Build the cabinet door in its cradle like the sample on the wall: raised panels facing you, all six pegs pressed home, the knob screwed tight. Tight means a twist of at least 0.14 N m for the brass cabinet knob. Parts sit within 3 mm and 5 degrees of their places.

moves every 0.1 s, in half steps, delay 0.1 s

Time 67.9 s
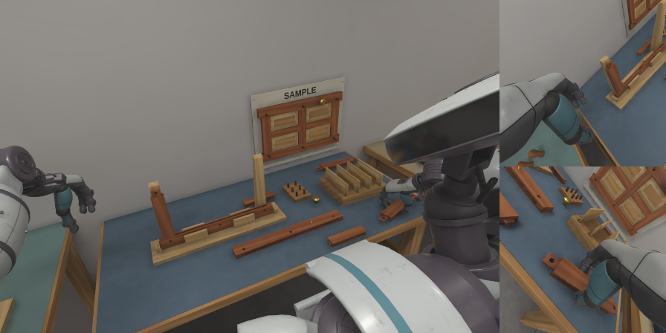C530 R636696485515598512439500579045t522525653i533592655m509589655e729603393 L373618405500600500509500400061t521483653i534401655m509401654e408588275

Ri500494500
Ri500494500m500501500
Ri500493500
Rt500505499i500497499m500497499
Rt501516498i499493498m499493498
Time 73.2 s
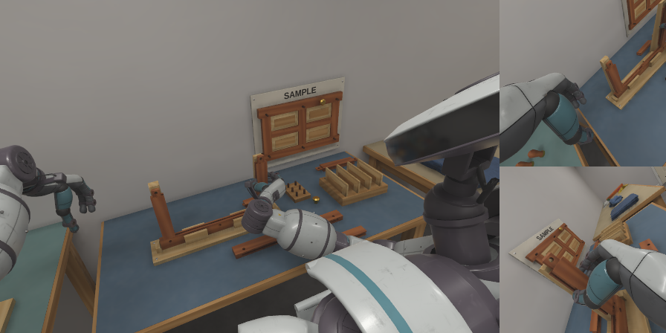C530 R501652486463520591593502537039t524527653i534586655m509586654e596686409 L373618405500600500508500400061t521483653i534401655m509401654e408588275

R496532503
Rt496526494
hold
hold
hold
hold
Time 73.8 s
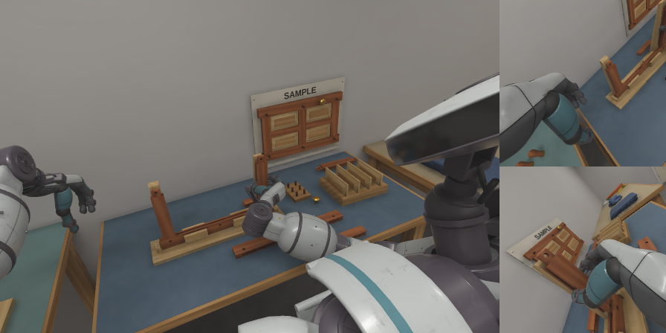C530 R501655486463520591593502537039t526527653i534586655m509586654e597687409 L373618405500600500509500400061t521483653i534401655m509401654e408588275

R497500501t495526493
R497486501
R499476502
R499466502e496488513
R501462498e495486515
R501464498e496486513
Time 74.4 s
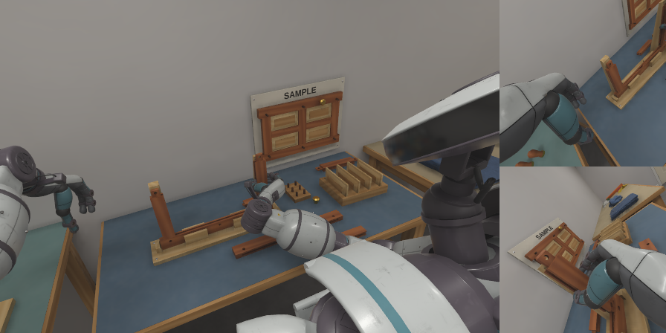C530 R500651487463521591593502537038t521527653i534585655m509586654e595686410 L373618405500600500509500400061t521483653i534401655m509401654e408588275

R500470500
R499474502
R500484500t503526494i498487497m500486495
hold
hold
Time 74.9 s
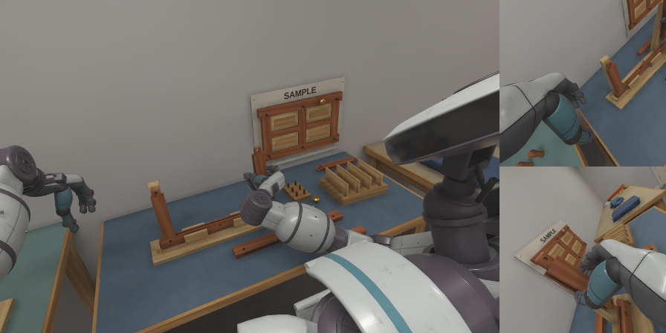C530 R500644487463521591593502537038t519527653i534584655m509587655e594683412 L373618405500600500508500400061t521483653i534401655m509401654e408588275

hold
hold
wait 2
R500514500498504504500
R497528501496508507500t504526494m499486495
R497534501496510509500
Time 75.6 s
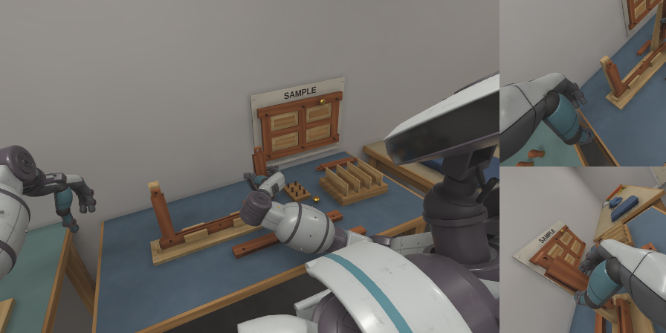C530 R501646487464521591593503536038t520527653i533584655m510587655e593683411 L373618405500600500509500400061t521483653i534401655m509401654e408588275

R496532503496510507500e476514472
R499526502497508505500e478518469
R500522500e486518470
R500516500
R499514502
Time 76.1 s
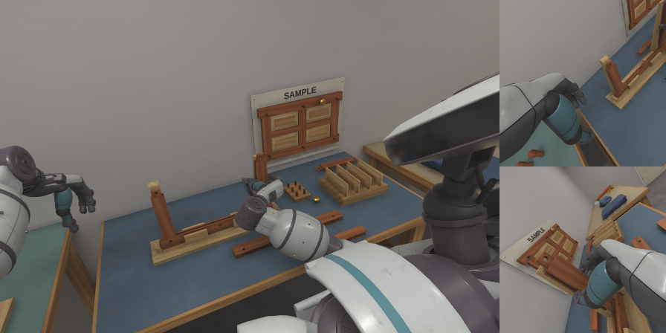C530 R500653487469522593595509530038t521526653i533584655m510586654e588687404 L373618405500600500508500400061t521483653i534401655m509401654e408589275

R500514500
R500518500
R499518502
R499524502
R497532501
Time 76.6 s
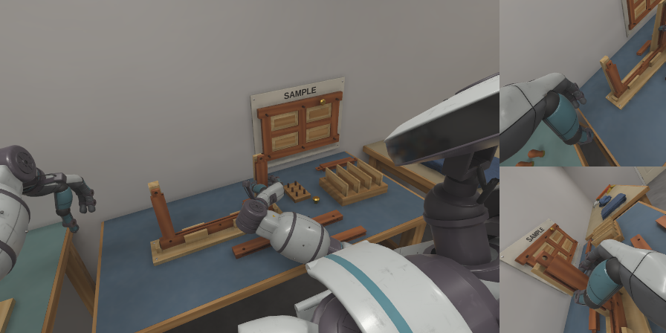C530 R501655487469521593595509530038t523527653i534585655m510586654e589689403 L373618405500600500508500400061t521483653i534401655m509401654e408588275

R497538501
R496532503
R496522503
hold
hold
hold
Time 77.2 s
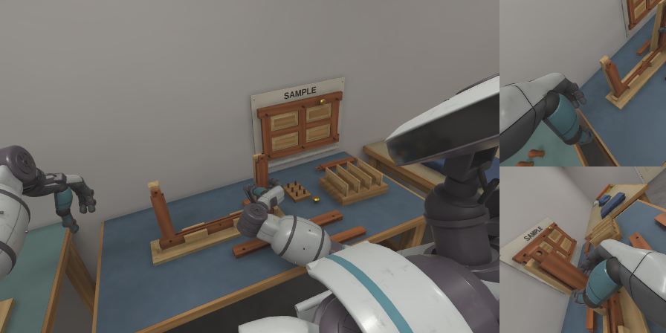C530 R501658487469520593595509530038t527527653i534585655m510586654e590690401 L373618405500600500508500400061t521483653i534401655m509401654e408588275

R495502502
R496488503
R496478503e494490513
R499468502e495486515
R500462500t501526493m499487496e491486513
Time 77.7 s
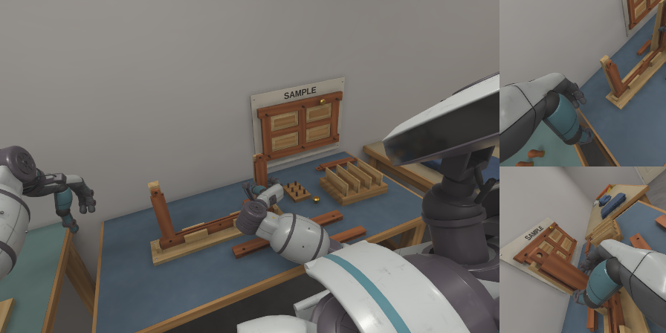C530 R500656487469522593595509530038t523527653i533585655m510587654e589689402 L373618405500600500509500400061t521483653i534401655m509401654e408589275

R500464500e490488511
R499470502
R499472502
R500482500
Rt503526493
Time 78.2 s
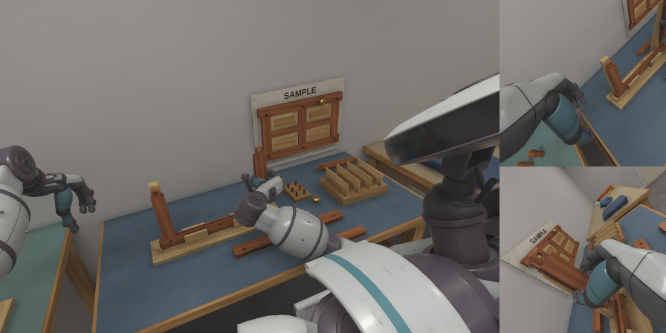C530 R500648487469522593595509530039t523527653i533585655m509587654e587687405 L373618405500600500508500400061t521483653i534401655m509401654e408589275

hold
hold
hold
hold
hold
R499514502501500498500
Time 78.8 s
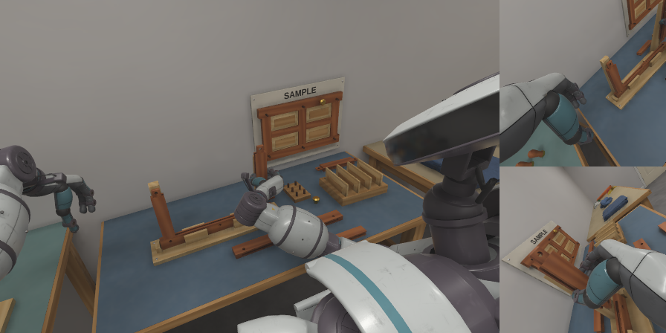C530 R500647487469522593595509530038t525527653i533585655m509586654e587686405 L373618405500600500508500400061t521483653i534401655m509401654e408588275

R499528502502498496500
R500536500
R502532501501498498500e517508497
R500526500501498498500
R500520500
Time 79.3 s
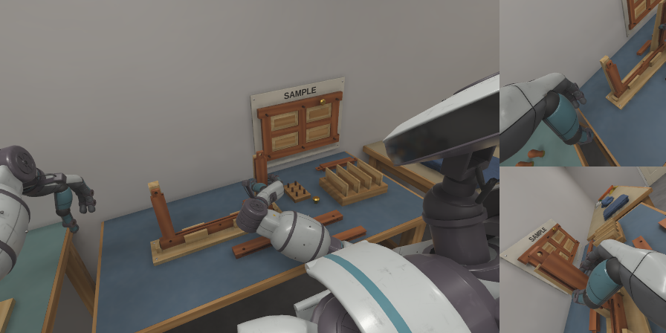C530 R501654487468521592595506531038t525527653i533585655m509586654e589688403 L373618405500600500509500400061t521483653i534401655m509401654e408588275

R499516502
R500514500
R500514500
R499516502
R499516502
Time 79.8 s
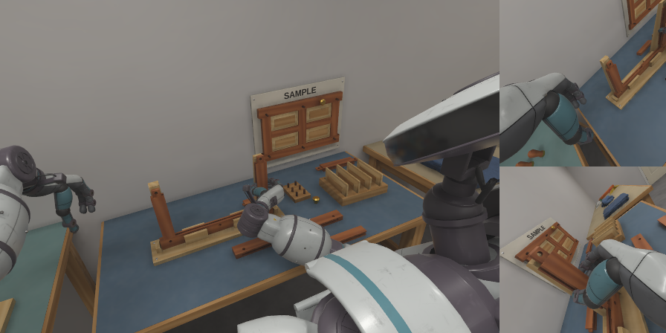C530 R500658487468521592595506532038t525527653i533585655m509586654e591690402 L373618405500600500509500400061t521483653i534401655m509401654e408588275

R500520500
R500522500
R498522499t503526493
R498516499
hold
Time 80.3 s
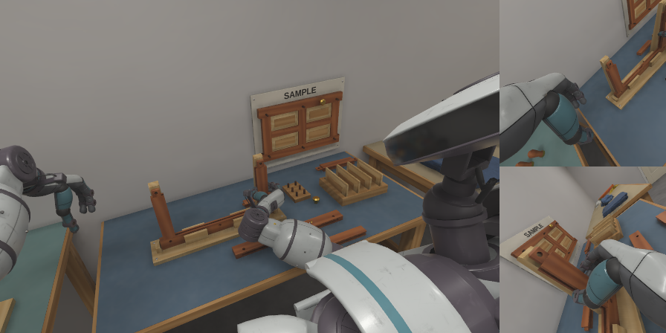C530 R500663487468521592595506532038t525527653i533585655m509586654e592691401 L373618405500600500508500400061t521483653i534401655m509401654e408588275

hold
hold
R499502502
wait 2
Rt501514498i499493498m499493498
Rt500500501i500499500m500499500
Rt500499500i500501500m500501500
hold
Rt500500499i500501500m500501500
Ri500501500m500501500
Rt500496500i500505500m500505500
Rt498492500i500511500m500509500
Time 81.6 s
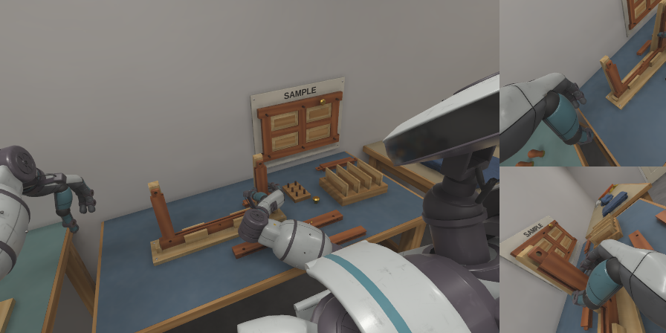C530 R500664487468521592595506532044t526524653i533587655m510589655e592691400 L373618405500600500509500400061t521483653i534401655m509401654e408588275

Rt497492500i500510499m500509499
Rt497496500
Rt498500500i500502500m499502500
hold
R506496487t499501500e508500502
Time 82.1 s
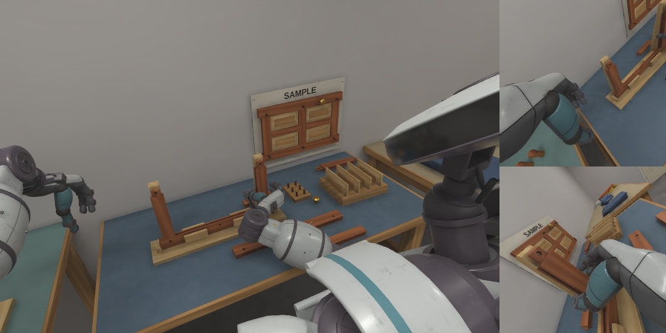C530 R500664487468521592595506532062t522516653i533598654m509599654e592691400 L373618405500600500509500400061t521483653i534401655m509401654e408588275

R514490462t499501500e518508496 L502500501502500501500
R529482452499494493500 L502500501
R542472461496482482500
R552462481493470474500
R559460498490462466500e613490543
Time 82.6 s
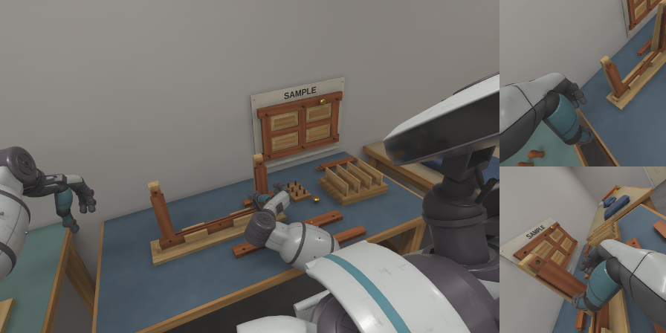C530 R505660479464524590593501537060t521518653i533598655m509599654e599693400 L373618405500600501509501400061t521483653i534401655m509401654e408589275

R561458508490458462500e620476556
R560456510491456460500e621464558
R556456508491456460500e616456554
R555454510490456462500e614446555
R555454510488458461500e609436555
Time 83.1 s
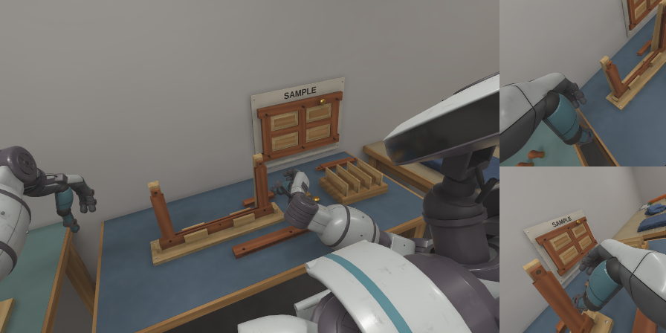C530 R519651479446547570570477568060t521518653i533598655m509599654e629687413 L373618406500600501508501400061t521483653i534401655m509401654e408589275

R555456510488456461500e607428554
R555454512488456461500e604418552
R555456512488456461500e599412548
R553452511488456461500e592404544
R551454510488456461500e584402538
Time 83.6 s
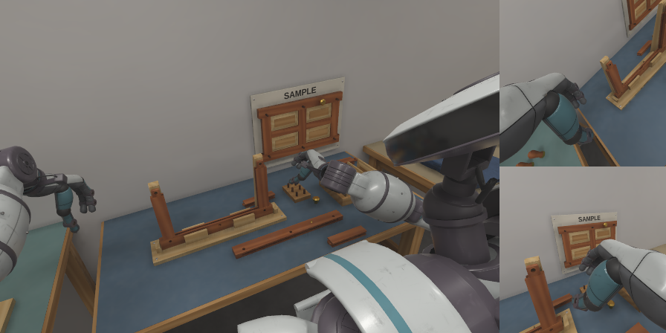C530 R533641480446572544528467590060t521518653i533598655m509599654e655668427 L373618406500600501508501400061t521483653i534401655m509401654e408589275

R551454510488456461500
R551456510488456461500
R550456512488456461500
R548456511488456461500
R547458510488458461500
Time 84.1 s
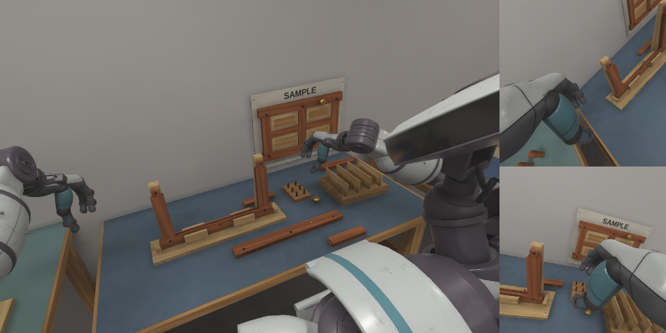C530 R547631481464591518480473594060t521518653i533598655m509599654e673644435 L373618405500600501508501400061t521483653i534401655m509401654e408588275

R545460509488458461500
R540464509488462465500
R535468506490468470500
R529476505494474477500
R521482504496482482500
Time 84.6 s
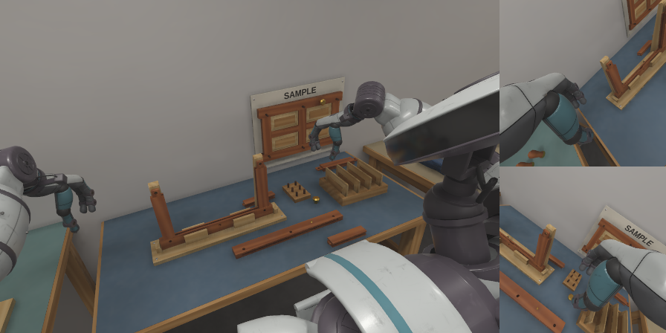C530 R559621482492600502443493582060t521518653i533598655m509599654e676627440 L373618405500600501509501400061t521483653i534401655m509401654e408588275

R513490502496490489500
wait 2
R500500500500500500500
hold
Rt506503501i501505500m500501500
Rt535519499i502523498m500515503
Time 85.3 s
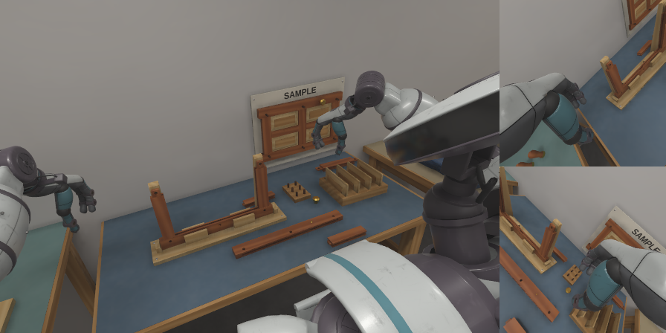C530 R563619482500600500435500576060t521518653i533598655m509599654e675624442 L373618405500600501508501400061t521483653i534401655m509401654e408588275

Rt561547484i503552486m500547499
Rt559571462i503562473m499571484
Rt525581447i501547472m498567472
Rt491565454i501526480m498541474
Rt481537473i500511489
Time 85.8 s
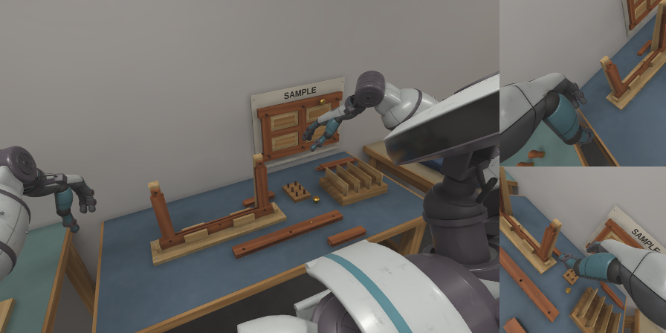C530 R563619482500600500436500576058t595590618i537665631m508672642e675624442 L373618405500600501509501400061t521483653i534401655m509401654e408588275

Rt485515490i500505494m499506493
Rt492505498
R496504496503498495500
R487510485510492485500
R478516473516486472500t499500501
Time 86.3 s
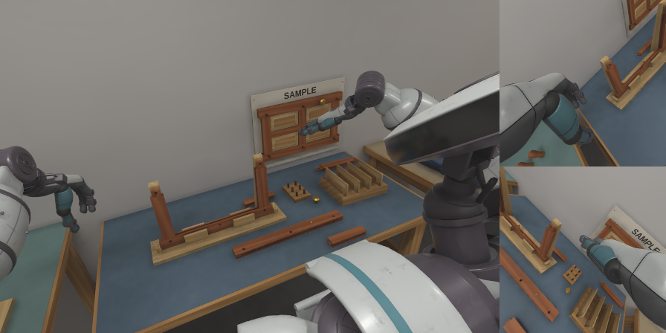C530 R563619482501600500435501576035t574628592i537677619m506689626e675623442 L373618406500600501508501400061t521483653i534401655m509401654e408588275

R471520461523480462500
R471516447529474461500t499500500
R481504430531466464500t501500499
R499482417533458474500t500501499e509472504
R515460407532452489500e541470489
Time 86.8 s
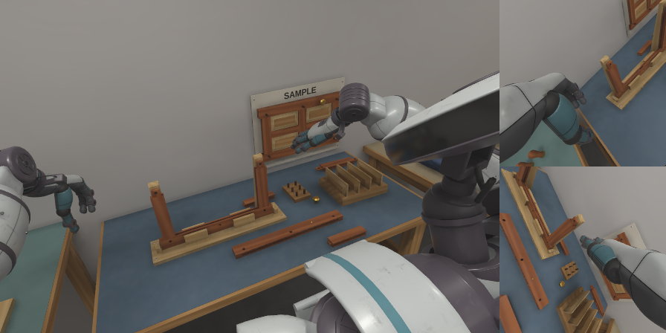C530 R558623472527593525422506563035t573628592i537677619m506690625e666619447 L373619406500600500509500400061t521483653i534401655m509401654e408588275

R516452437530450497500
R498464495525452499500t501500500
R473484558517462497500t499500500
R455504603511474496500t499500500
R449514624506482496500t497501500
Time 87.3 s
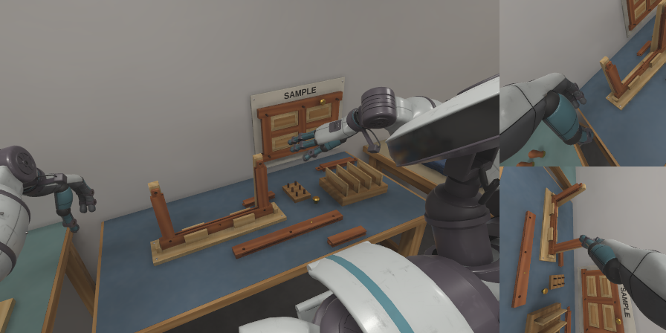C530 R557614465515581557404500527035t575627591i537677619m506690625e675615444 L373618405500600501508501400061t521483653i534401655m509401654e408589275

R449516629506484496500t498501500
R450514627508484497500t498501500e462508514
R450514627508484497500e461502516
R450516627508484497500 L500500500
R449518629510484498500
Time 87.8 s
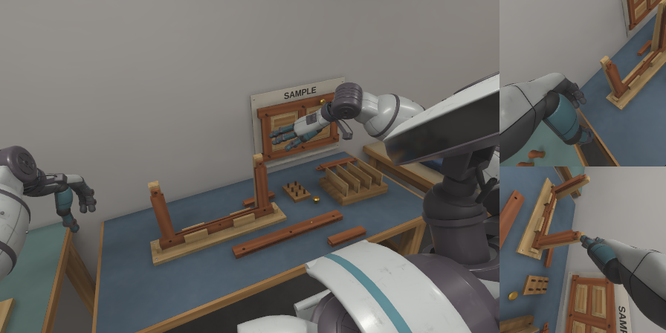C530 R543617496510577563401503512034t572628592i537677619m506690625e665617448 L373618405500600501509501400061t521483653i534401655m509401654e408589275

R447518628511484496500
R448516626511484496500
R451516625509482496500
R452518626511482496500
R468530623518480496500
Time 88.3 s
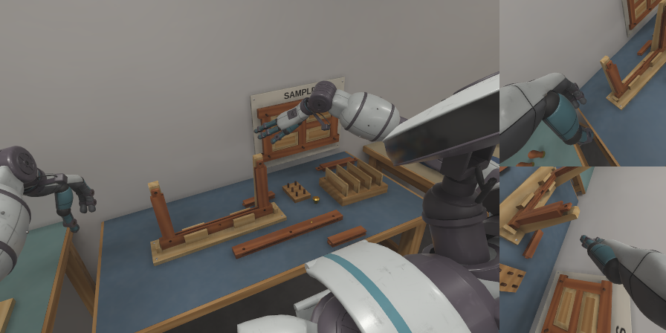C530 R530621529503572569400507498034t572628592i537677619m506690625e649618452 L373618406500600500509500400061t521483653i534401655m509401654e408589275

R491548616529474492500e474508503
R528566592539468488500
R566574556547468486500
R591582523552468486500
R603582505554468487500
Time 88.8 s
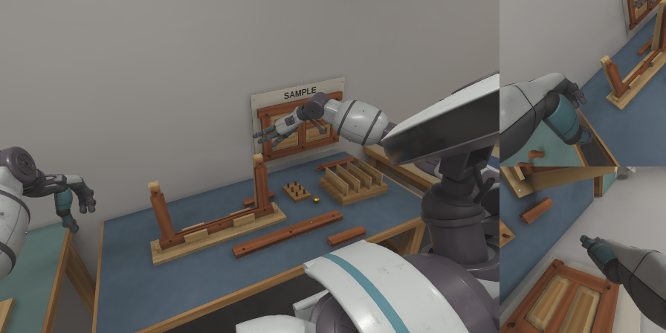C530 R530633554491552585404519478034t572628592i537677619m506690625e646622452 L372619406500600501509500400061t521483653i534401655m509401654e408589275

R594580491551466483500
R573578483548466479500
R530566472541464471500
R481550462530462463500
R433528451519462458500
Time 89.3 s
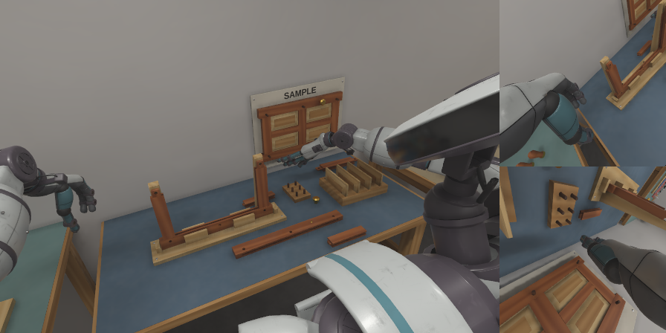C530 R549651552468516594419547465034t572628592i537677619m506690625e672630441 L373618406500600501508501400061t521483653i534401655m509401654e408589275

R400514445507468454500
R380504444501472453500e410462546
R376496444498476454500e393454549
R379496446497478456500e385456543
R386498450497478461500e381460537
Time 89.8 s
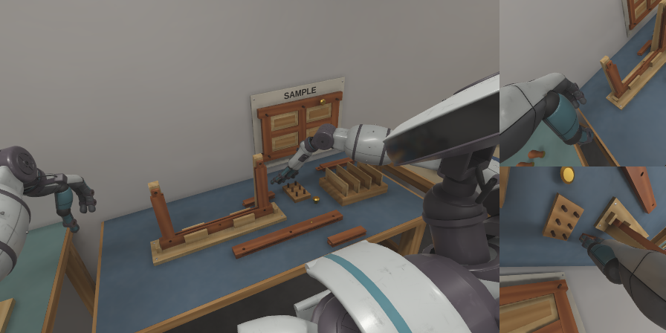C530 R524656538449524583456576451034t572628592i537677619m506690625e656623449 L373618406500600500509500400061t521483653i534401655m509401654e408589275

R403512461496482467500
R427532477497488474500
R452542494499492484500
R476542504
R493532505
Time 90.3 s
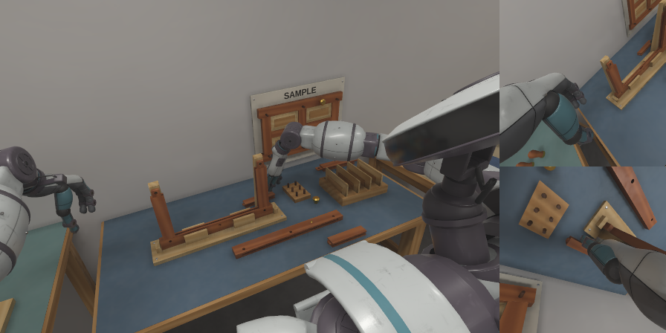C530 R502661529446538575485583447034t572628592i537677619m506690625e631617455 L373618405500600501509500400061t521483653i534401655m509401654e408589275

hold
R500500500500500500500
hold
hold
hold
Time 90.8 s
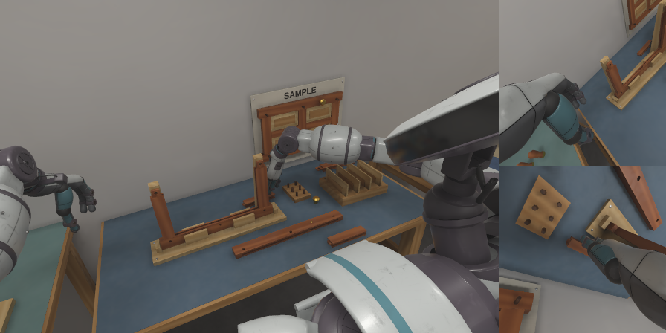C530 R501665530446539574486583446034t572628592i537677619m506690625e630619455 L373618406500600501508501400061t521483653i534401655m509401654e408589275

hold
hold
R497514505
R494530508
R493538510498500499500
R496534509
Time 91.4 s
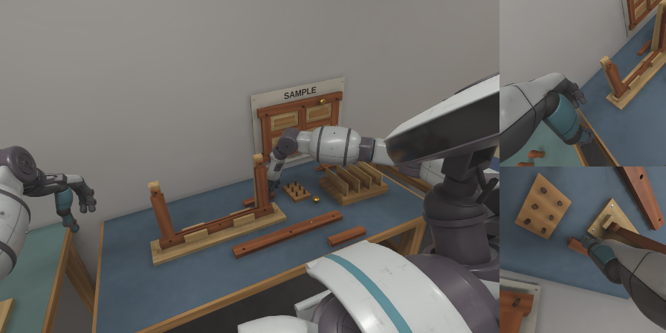C530 R500668531446539574486583446034t572628592i537677619m506690625e628621454 L373618405500600501509501400061t521483653i534401655m509401654e408589275

R498530508
R497524505
R498512504
hold
hold
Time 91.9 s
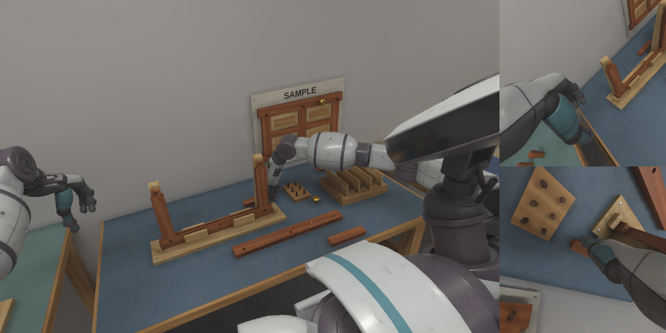C530 R499675533446540574486583446034t572628592i537677619m506690625e626624454 L373618406500600501509501400061t521483653i534401655m509401654e408589275

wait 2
R496500507
R492500516
R487500525e474492503
R486502533e468492502
R481500538e462494501
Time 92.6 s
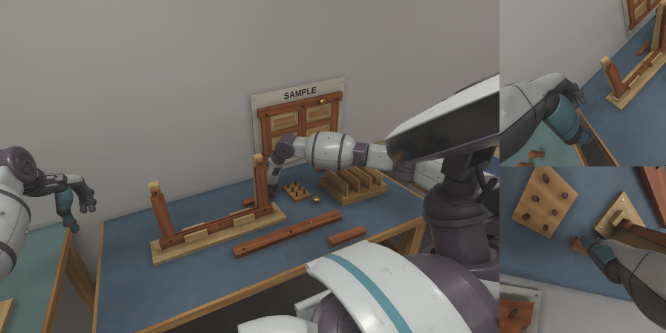C530 R498675535446540574486583446034t572628592i537677619m506690625e623623454 L373618406500600501509501400061t521483653i534401655m509401654e408589275

R480500539e456496498
R482500540
R482500540
R481504538
R483500538
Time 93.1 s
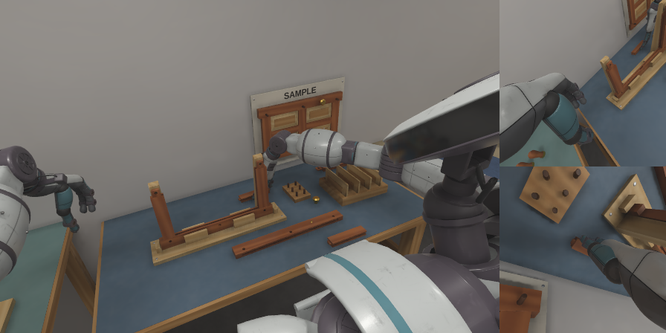C530 R493675546446540574486583445034t572628592i537677619m506690625e611622454 L373618406500600500509501400061t521483653i534401655m509401654e408588275

R484500537
R487502531
R491502518
R496500507m501500501
hold
